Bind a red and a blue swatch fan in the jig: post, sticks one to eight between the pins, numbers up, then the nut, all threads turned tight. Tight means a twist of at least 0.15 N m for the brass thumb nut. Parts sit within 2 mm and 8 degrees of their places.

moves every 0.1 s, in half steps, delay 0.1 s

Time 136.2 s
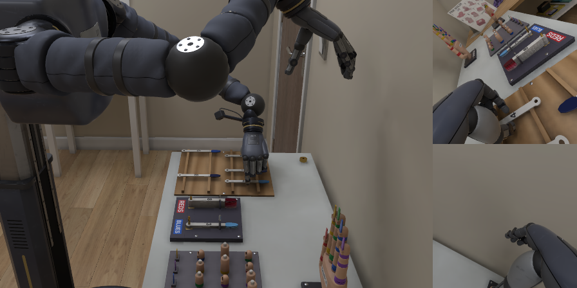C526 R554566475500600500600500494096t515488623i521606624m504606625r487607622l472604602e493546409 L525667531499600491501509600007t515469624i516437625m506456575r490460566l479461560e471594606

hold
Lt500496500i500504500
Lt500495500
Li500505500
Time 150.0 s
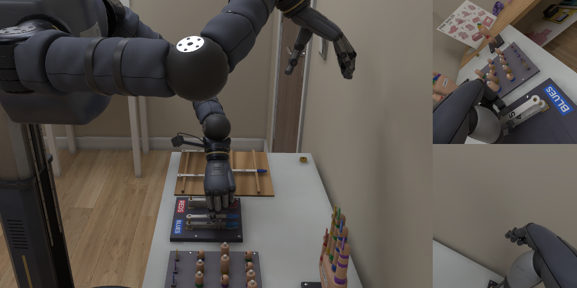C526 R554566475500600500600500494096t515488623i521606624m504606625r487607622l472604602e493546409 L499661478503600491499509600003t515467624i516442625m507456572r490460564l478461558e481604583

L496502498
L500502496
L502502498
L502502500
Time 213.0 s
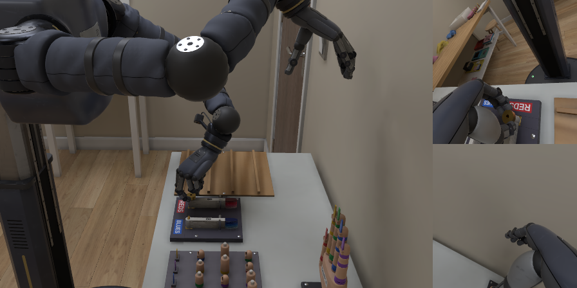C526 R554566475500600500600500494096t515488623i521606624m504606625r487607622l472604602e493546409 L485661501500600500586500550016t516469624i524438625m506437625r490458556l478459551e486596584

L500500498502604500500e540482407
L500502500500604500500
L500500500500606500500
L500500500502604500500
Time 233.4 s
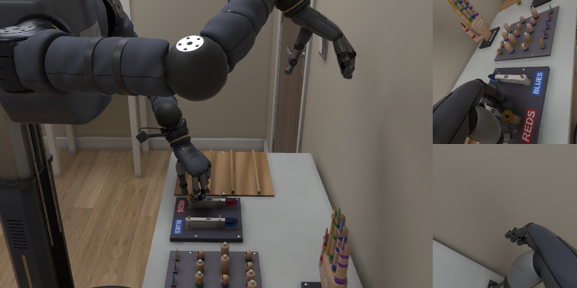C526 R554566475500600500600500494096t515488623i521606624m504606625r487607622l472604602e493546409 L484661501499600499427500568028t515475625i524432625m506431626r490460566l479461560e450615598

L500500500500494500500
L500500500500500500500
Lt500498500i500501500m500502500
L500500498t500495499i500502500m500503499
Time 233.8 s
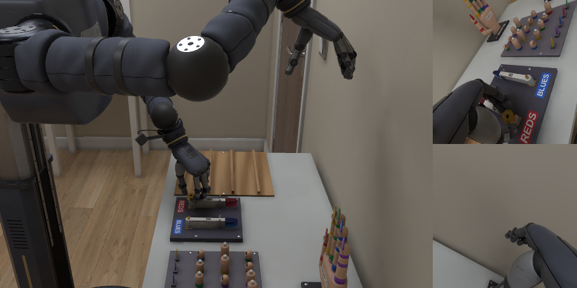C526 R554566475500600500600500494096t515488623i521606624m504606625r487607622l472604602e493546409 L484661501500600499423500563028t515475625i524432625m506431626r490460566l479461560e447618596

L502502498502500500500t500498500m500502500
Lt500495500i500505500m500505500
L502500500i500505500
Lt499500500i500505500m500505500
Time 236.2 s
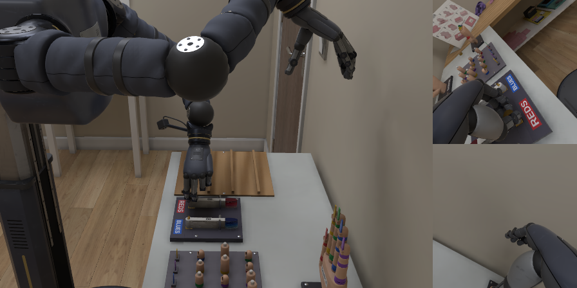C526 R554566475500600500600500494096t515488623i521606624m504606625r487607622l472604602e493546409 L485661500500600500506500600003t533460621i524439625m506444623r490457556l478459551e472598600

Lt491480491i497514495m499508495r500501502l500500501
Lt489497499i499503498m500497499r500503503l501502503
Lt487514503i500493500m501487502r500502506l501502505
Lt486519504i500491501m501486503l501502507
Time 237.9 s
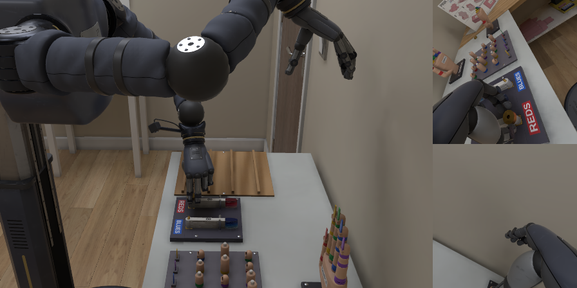C526 R554566475500600500600500494096t515488623i521606624m504606625r487607622l472604602e493546409 L485661501499600500473499596027t515474624i524432625m506432625r490460566l479461560e466603602

L498498500500408498500
L500500500500410498500
L500500500500438498500
L498500500502474498500
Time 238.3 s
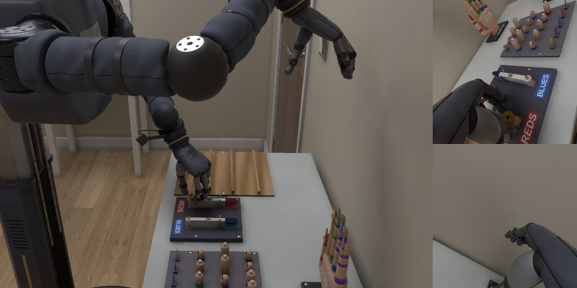C526 R554566475500600500600500494096t515488623i521606624m504606625r487607622l472604602e493546409 L484661500499600499420500560028t515475624i524431626m506432625r490460566l479461560e448617596

hold
hold
Lt500499500i500502500m500501500
L500500502500502502500t501495499i500503499m500503499
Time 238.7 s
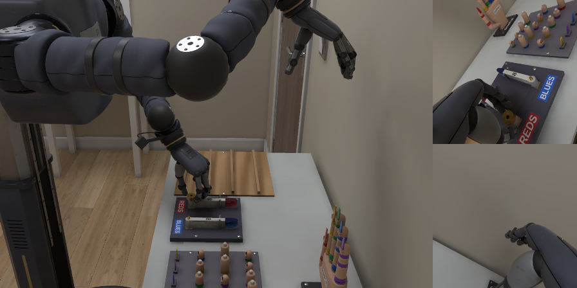C526 R554566475500600500600500494096t515488623i521606624m504606625r487607622l472604602e493546409 L485661501500600500416500555028t515475624i524431626m506432625r490460566l479461560e445620593

Lt500497500i500504500m500504500
Lt500496500i500505500m500505500
Lm500504500
Lt500499500m500505500
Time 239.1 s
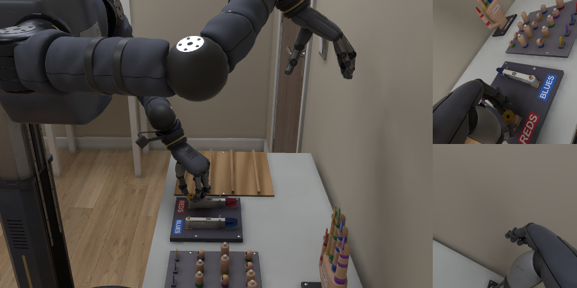C526 R554566475500600500600500494096t515488623i521606624m504606625r487607622l472604602e493546409 L485661501499600500417499556020t515471624i524436626m506436625r490460566l479461560e446620593

Lt500501500i500500499m500505500
Lt500495499i499504499m500502499
Lt502481494i498509497m500506496r500500498l500499498
L500502500500506500500t502478493i498510497m500507496r500500497l501500497
L500502498500534500500t502477492i498512497m499509496l501500497e533474527
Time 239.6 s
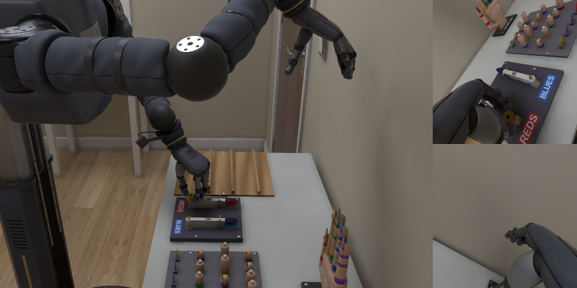C526 R554566475500600500600500494096t515488623i521606624m504606625r487607622l472604602e493546409 L485661501499600500417499556016t515470624i523437625m506439625r490460565l478461559e446620593

L500502500500566500500t502477492i498513496m499510496r500500497l501499497
L502502500500580500500t501474490i498515495m500511495r500500497l501500498
L502502500500582500500t499471488i498517494m500511495l500500498
L500502498498582502500t496468486i498519493m500511495r500500497l500500498
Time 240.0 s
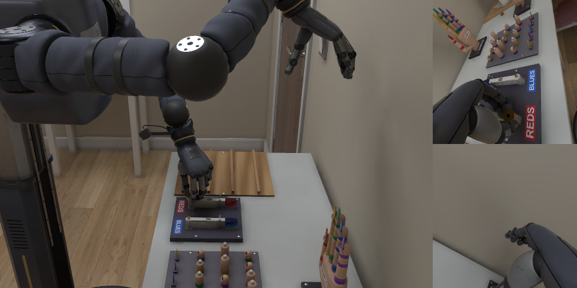C526 R554566475500600500600500494096t515488623i521606624m504606625r487607622l472604602e493546409 L485661501500600501453499588014t522469624i523437626m505442624r490460561l479460555e456611600

L502500498498578502500t493469486l500500498
L502500500498548500500t492469486i497518493r500499497l500499498
L504500500t491470486i496516493m501511494l500499498
hold
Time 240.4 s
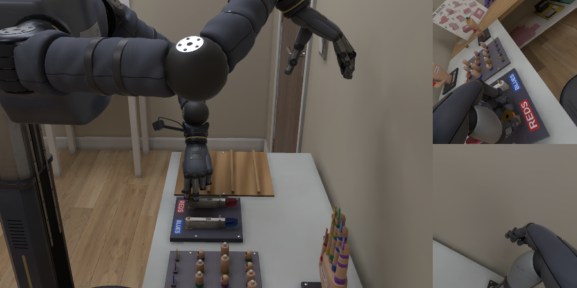C526 R554566475500600500600500494096t515488623i521606624m504606625r487607622l472604602e493546409 L485661501500600500495500600011t524467623i525439625m504442624r490459558l479460553e470599602

Lt489471487m501512494r499499499l500499499
hold
Lt487471486i497515494r499499499l500499499
hold
Lt486470486r500499499
Lt493477491i497511496m500510496
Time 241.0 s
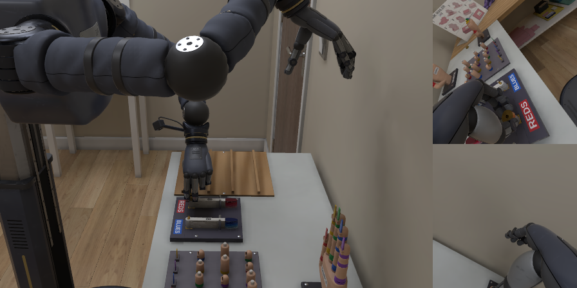C526 R554566475500600500600500494096t515488623i521606624m504606625r487607622l472604602e493546409 L485661501499600500495500600012t523467623i525439625m505441624r490458556l478458551e470599602

Lt497492498i499504499m500504499
Lt508500500i500501500m500499500r500501500
Lt507502500i500500499m500498500
Lt505502499i499498499m500497499
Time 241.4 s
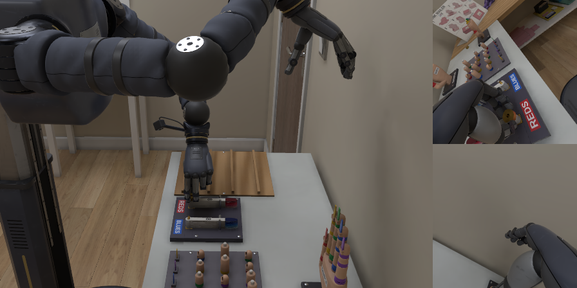C526 R554566475500600500600500494096t515488623i521606624m504606625r487607622l472604602e493546409 L485661501500600500496500600016t520469624i526436626m505440625r490458556l478458551e470599602

Lt502503499i499497499m500496499
Lt497505500i499495500m500493500r500500503l500501501
Lt494505501i499495500m501494501r500501503l501502505
Lt493503501i499497500r500501507l500502504
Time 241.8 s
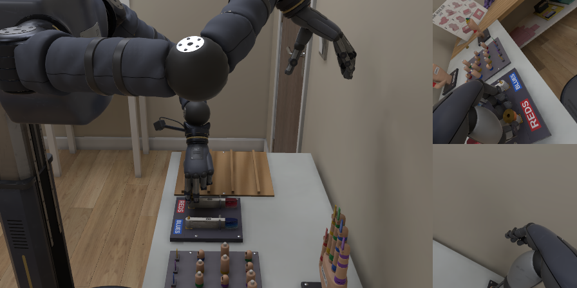C526 R554566475500600500600500494096t515488623i521606624m504606625r487607622l472604602e493546409 L485661501500600500496500600026t522474623i525432625m505434624r490459557l478459551e470599602

Lm501498501l501501506
Lr500500503
Lt499500500r500500502l501501504
Lt499500500i500501501r500500502l500500502
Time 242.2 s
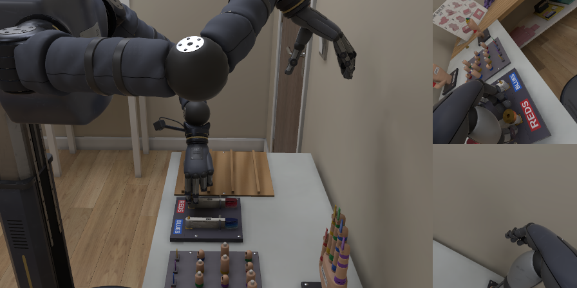C526 R554566475500600500600500494096t515488623i521606624m504606625r487607622l472604602e493546409 L485661501500600500495500600030t516476624i524430625m506431625r490460563l479460558e470599602

L500500500502496500500t499499500i500502501m500501500r500500503
L498500500502464500500t500495499i500501500m500502499r500500501
L496500498502428500500t500499500i500501500m500501500r500500501
L496498500500410498500
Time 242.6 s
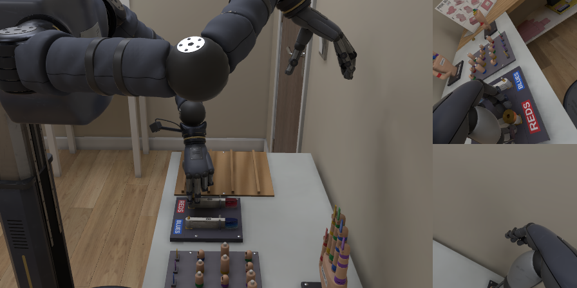C526 R554566475500600500600500494096t515488623i521606624m504606625r487607622l472604602e493546409 L485661501499600501477499597026t515473624i524432625m506432625r490460566l478461559e468601602

L498496500500408498500
L498498498500408498500
L500500498500414498500
L500498500500446498500e461538460
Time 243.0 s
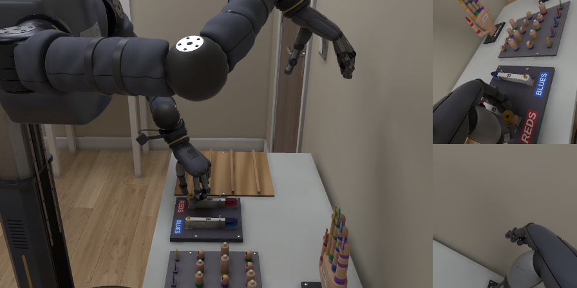C526 R554566475500600500600500494096t515488623i521606624m504606625r487607622l472604602e493546409 L484661501499600500420499561027t515474624i524432626m506432625r490460566l478461559e450616596

L498498500502480498500
L500500500502496500500
hold
hold
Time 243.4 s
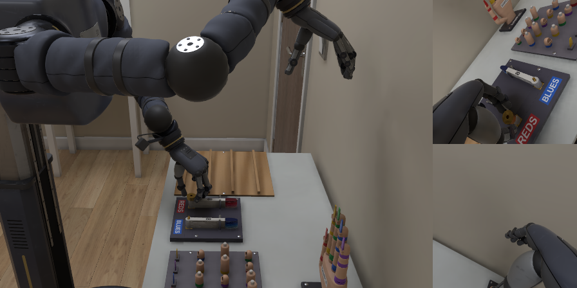C526 R554566475500600500600500494096t515488623i521606624m504606625r487607622l472604602e493546409 L485661501500600500411500547027t515474624i524432626m506432625r490460566l478461559e445621591

Lt500497500i500505500m500504500
Lt500496500i500506500m500505500
Lt500496500i500506500m500505500
Lt500496500i500506500m500505500
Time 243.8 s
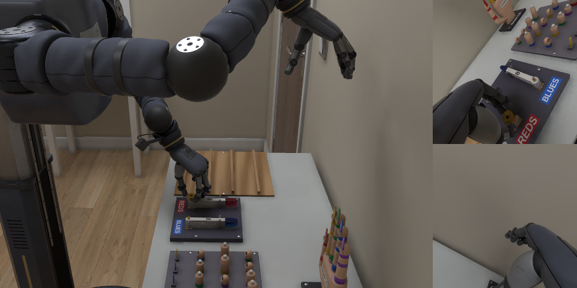C526 R554566475500600500600500494096t515488623i521606624m504606625r487607622l472604602e493546409 L484661501500600501412500547021t515472624i524436626m506436625r490460566l478461559e445621591

Lt500501500i500501500m500505500
Lm500505500
Lt501487496i499508497m500505497r500500499l500500499
Lt502475491i498514495m499508495r500500497l501500497
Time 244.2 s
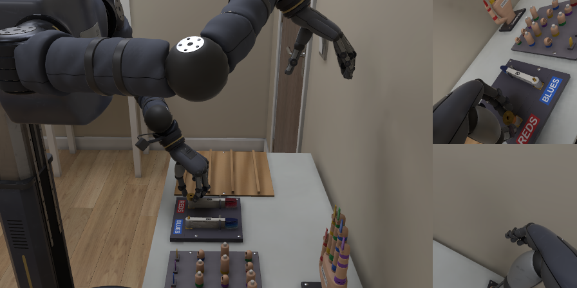C526 R554566475500600500600500494096t515488623i521606624m504606625r487607622l472604602e493546409 L485661501500600501412500547019t515473625i524438626m506439626r490460566l478461559e445621591

L498500500500506500500t502476492i498512496
L500502500500534500500t503475492i497513496m499509496r500500497
L500502500498566500500i497514495r500500497l501500498
L502502502498580500500t502475491i497515495m500510496l500500498
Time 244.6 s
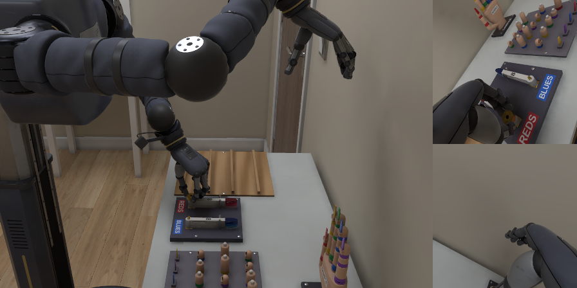C526 R554566475500600500600500494096t515488623i521606624m504606625r487607622l472604602e493546409 L484661501500600501422500562014t516469624i524439626m505440624r490460562l479461557e447619593

L502502502500582500500t500473489i497517493m501512494r500500497l500500498
L502502500500582500500t498470487i497519492m501512494r500500497l500500498
L502500498498576502500t495469486i496521492l500499498
L500500498498548502500t491469486m500509496r500499498l500499498e551456503
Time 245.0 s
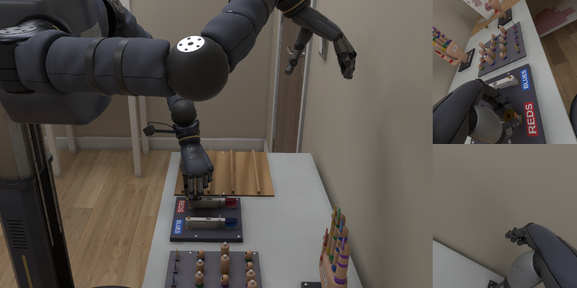C526 R554566475500600500600500494096t515488623i521606624m504606625r487607622l472604602e493546409 L485661501501600500472500596012t525468624i525438626m506444623r490460559l479460554e462606602

Lt489469486m500508496r500499498l500499498
L498498500500504500500t487470486i497522491m500507496
Lt486471487i498523491r500499499l500499499
L498500498t485471486l500499499
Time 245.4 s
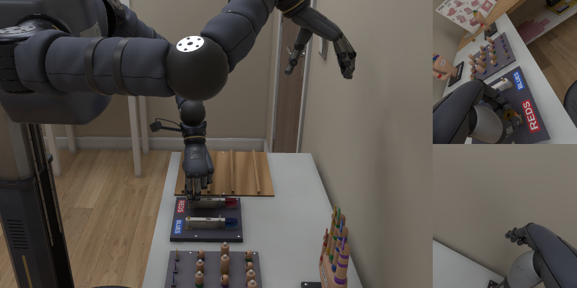C526 R554566475500600500600500494096t515488623i521606624m504606625r487607622l472604602e493546409 L485661501500600500485500599011t526466623i522437626m505444624r490459557l478459552e468600602

Lt484471486r499499499
hold
Lt483471486i496522491r499498499
Lt490476490i497517494m500506497r500499500
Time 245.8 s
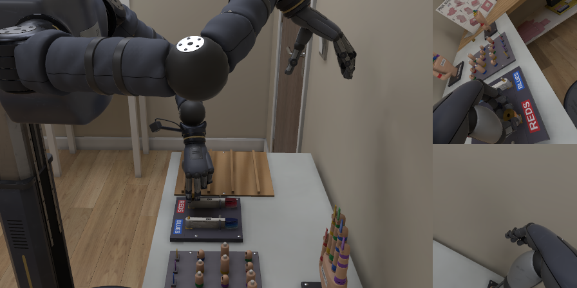C526 R554566475500600500600500494096t515488623i521606624m504606625r487607622l472604602e493546409 L485661501500600500485500599011t525467623i525437626m505444624r490458556l478458551e468600602

Lt496492498i498505499m500503499
Lt502500500i499499500m500500499r500501500
Lt502502500i499497500m500498500r500501500
Lt501503500i499496500m500497500
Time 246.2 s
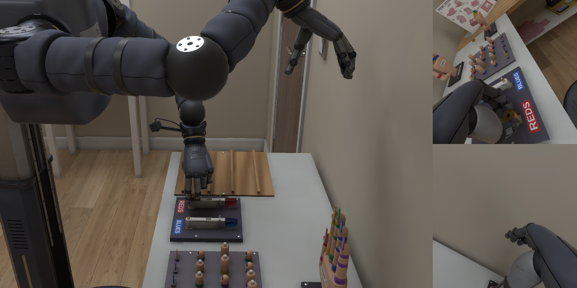C526 R554566475500600500600500494096t515488623i521606624m504606625r487607622l472604602e493546409 L485661501500600500485500599014t526468624i526436626m504443624r490458556l478458551e468600602

Lt499504500i499496500m500495501
Lt494508500i499494499m501489501r500500503l500502504
L500500500t492506501i499497499m502489501r500501503l500501503
Lt492503501m501494501r500501507l501502506
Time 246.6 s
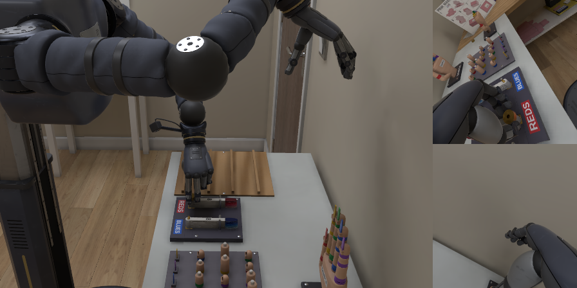C526 R554566475500600500600500494096t515488623i521606624m504606625r487607622l472604602e493546409 L485661501500600500486500599027t523474624i524431626m505435625r490459558l478459553e469600602

Ll501500503
Lt497499500i500501500l500500503
Lm501500500r500500502l500500502
Lr500500502
Lt499500500r500500502
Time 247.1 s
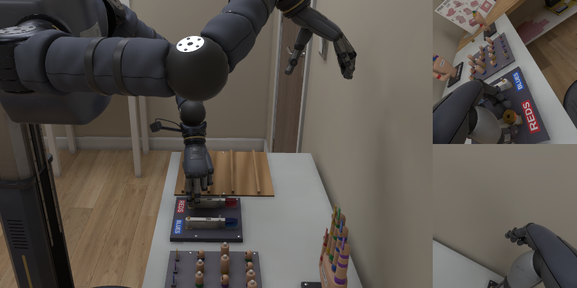C526 R554566475500600500600500494096t515488623i521606624m504606625r487607622l472604602e493546409 L485661501500600500486500599030t516476624i524431625m506431625r490460564l478460558e469600602

Ll501500501
R498500496 L500498500
R488506479 L500488500
R475512458 L500476504
R463516434 L506460521500502500500l500501501
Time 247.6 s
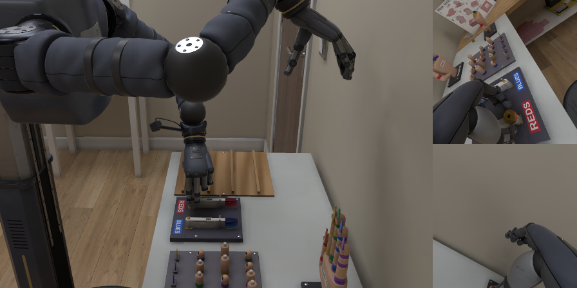C526 R553567474500600500600500494096t515488623i521606624m504606625r487607622l472604602e493546407 L485660501500600500486500599030t515476624i524431625m507431625r490459566l479460559e469600602

R453520419 L514446541
R448522413 L521438562500504500500
R447524415 L524438576500506500500
R449522415 L527438582500506500500
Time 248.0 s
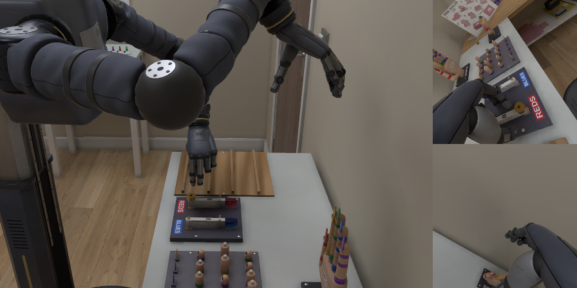C526 R543571457500600500600500494096t515488623i521606624m504606625r487607622l472604602e483550391 L488649509500600500487500599030t515476624i524431625m507431625r490460566l479461560e468590610

R449524415 L529438581500506500500
R448524413 L529440581500506500500
R448522413 L529440579502506502500
R448522413 L529440581502506502500
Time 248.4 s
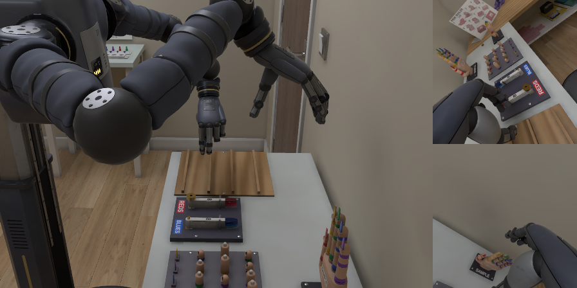C526 R532576438501600500600499494096t515488623i521606624m504606625r487607622l472604602e466554374 L494635528501600499492501600030t515476624i524431625m507431625r490460566l479461560e461575623

R451524415 L529440581
R451524415 L527440582500504500500
R449522415 L529440581500506500500
R449522415 L529440581500506502500
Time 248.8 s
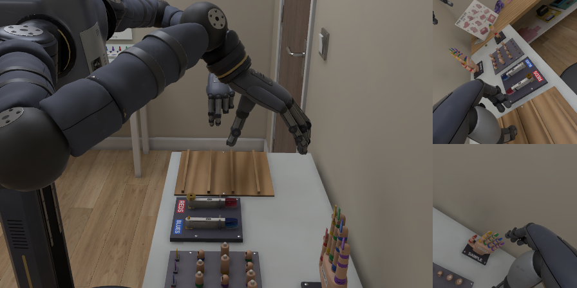C526 R521582419500600500600500494096t515488623i521606624m504606625r487607622l472604602e443555362 L501622546501600500496500600030t515476624i524431625m507431625r490460566l479461560e452564629

R451522415 L529440581500506502500
R453522419 L529440581500506500500
R458520428 L529440581502506500500
R466514445 L529442583502506502500
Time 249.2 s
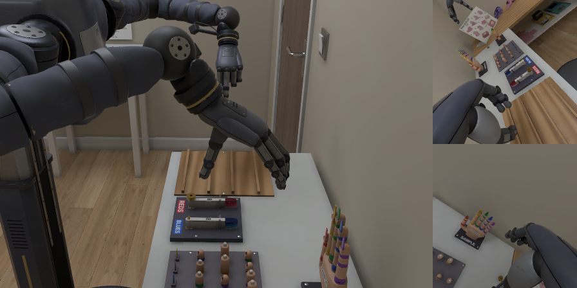C526 R510587400500600500600500494096t515488623i521606624m504606625r487607622l472604602e418551358 L507608564501600499500501600030t515476624i524431625m507431625r490460566l479461560e445558632

R478510460 L529442581500506502500
R490506479 L528444577500504500500
L526450570502504500500
L520462554
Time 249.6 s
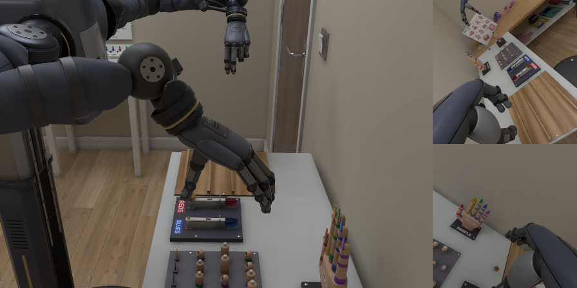C526 R504589391500600500600500494096t515488623i521606624m504606625r487607622l472604602e407547358 L513595582501600499504501600030t515476624i524431625m507431625r490460566l479461560e445556632

L514474537502502502500
L506486517
hold
L500500500
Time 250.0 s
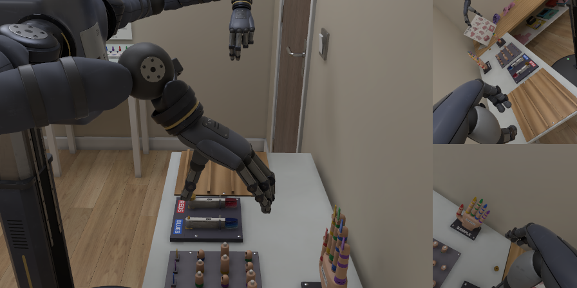C526 R504589391500600500600500494096t515488623i521606624m504606625r487607622l472604602e407547358 L516589590500600500506500600030t515476624i524431625m507431625r490460566l479461560e447556632

hold
R500500500
Rr500499500
Ri501500500m501500500r500480501l501492504 L500500500
Ri502500500m502500500r501448487l503463506
Ri502500500r502437457l507439486
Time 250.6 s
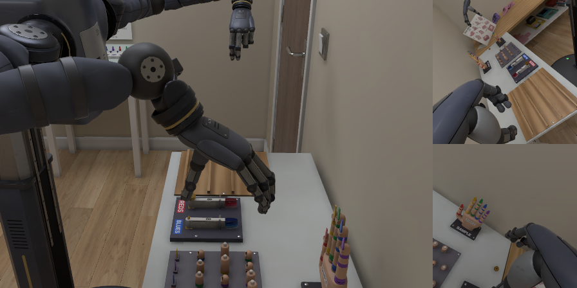C526 R504589391500600500600500494096t515488623i522605624m504606625r487594623l472599605e407547358 L516589591500600500506500600030t515476624i524431625m507431625r490460566l479461560e447556632

Rr502458447l506446460
Rr502486460l505473456
Rr501499487l501496473
Rr500500498l500500491
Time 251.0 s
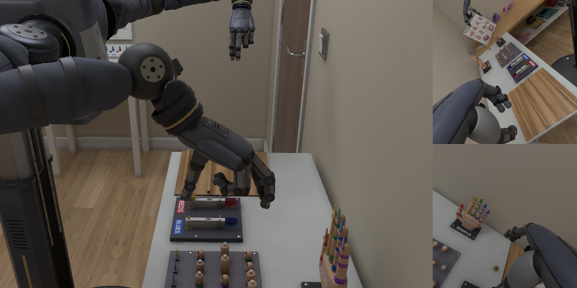C526 R504589391500600500600500494096t515488623i523606624m506606625r490540569l479538567e407547358 L516589591500600500506500600030t515476624i524431625m507431625r490460566l479461560e447556632

Rt500504501i501493501m500496500r500500497l500501495
Rt500512501i501485501m500488500l500500496
R500498500t500511501i500486501m500488500
Rt500513500i500489500m500488500
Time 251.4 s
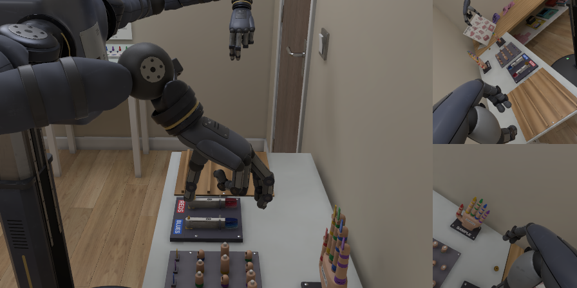C526 R504589391500600500600500494086t515496624i524594626m506599625r490540566l479539560e407547358 L516589591500600500506500600030t515476624i524431625m507431625r490460566l479461560e447556632

Rt500512500i500489500m500488500
Rt500513500i500489500m500488500
Rt500513500i500489500m500488500
Rt500511500i500488500m501488500
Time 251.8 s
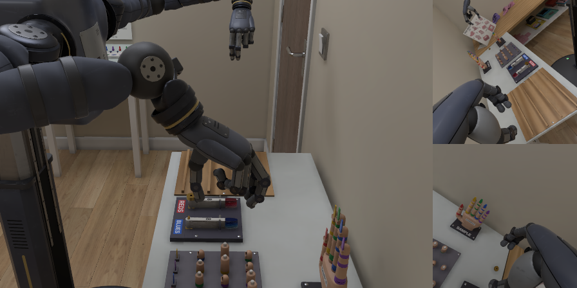C526 R504589391500600500600500494057t515510624i524581626m506584625r490540566l479539560e407547358 L516589591500600500506500600030t515476624i524431625m507431625r490460566l479461560e447556632

Rt500510500i500495500m501488500
Rt500508500i500494500m500495500
Rt500502500m500496500
Rt500503500
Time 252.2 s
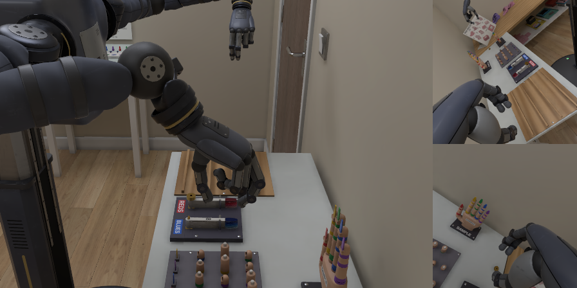C526 R504589391500600500600500494035t515522624i524572626m506572625r490540566l479539560e407547358 L516589591500600500506500600030t515476624i524431625m507431625r490460566l479461560e447556632

Rt500505499i500496499m500495499r500500499
Rt500502500i500500499m500499500r499500500
Ri500501500r500500501
Rr500500501
hold
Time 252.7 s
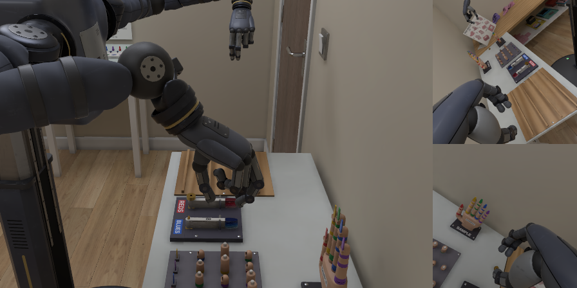C526 R504589391500600500600500494030t515524624i524570625m506570625r490540566l479539560e407547358 L516589591500600500506500600030t515476624i524431625m507431625r490460566l479461560e447556632

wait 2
R502500504504502500500
R505502511510504499500
R508504521518506500500
R511504529526508499500
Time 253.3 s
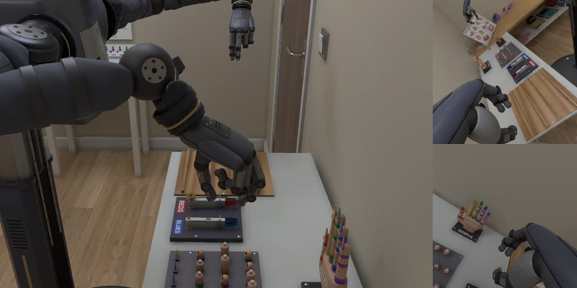C526 R505589393500600505600500491031t515524624i524570625m506570625r490540566l479539560e407547358 L516589591500600500506500600030t515476624i524431625m507431625r490460566l479461560e447556632

R516502534534512498500
R518500540542516499500
R523498548551520503500
R528494551557524504500
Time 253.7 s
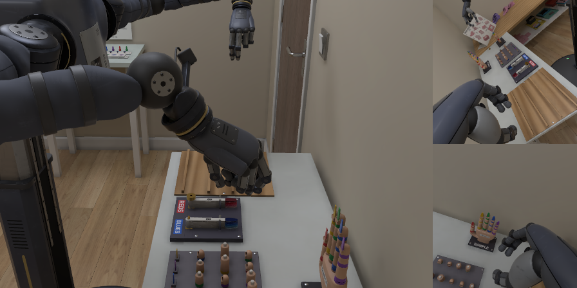C526 R509589402503594533598504482031t515524624i524570625m506570625r490540566l479539560e409548358 L516589591500600500506500600030t515476624i524431625m507431625r490460566l479461560e447556632

R532488551563528505500
R535482548569534509500
R541476546578538512500
R546470537584540515500
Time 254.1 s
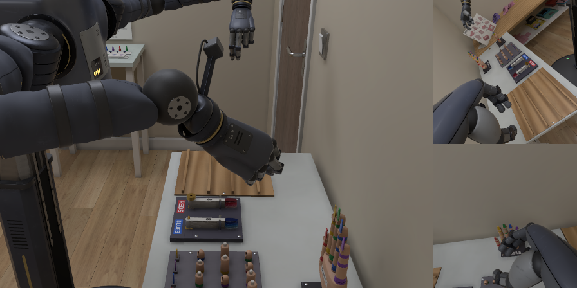C526 R517585415511567573591523466031t515524624i524570625m506570625r490540566l479539560e413550358 L516589591500600500506500600030t515476624i524431625m507431625r490460566l479461560e447556632

R553468524589544519500
R559468510593548524500
R564470493600552527500
R567478473604556531500
